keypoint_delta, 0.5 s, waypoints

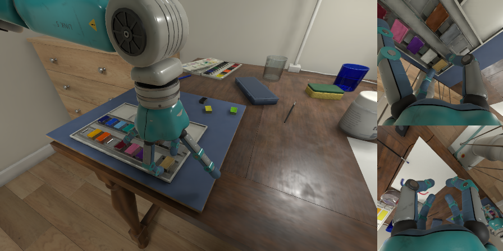R 362 57 9, 0 100 1, -87 -1 49, 34, tips 0 -24 123, 24 0 123, 0 24 123, -24 0 123. L -42 236 210, 1 100 0, 44 0 90, 34, tips 0 24 124, 96 0 109, 0 -24 123, -96 0 109. Base. Head 29 37. Camera 266, 0 60 80, 100 0 0

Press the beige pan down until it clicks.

R500500500t500500500i500500500m500500500r500500500 L497488495503499505499499497t500500500i500500500m500500500r500500500 B500500500 E501500
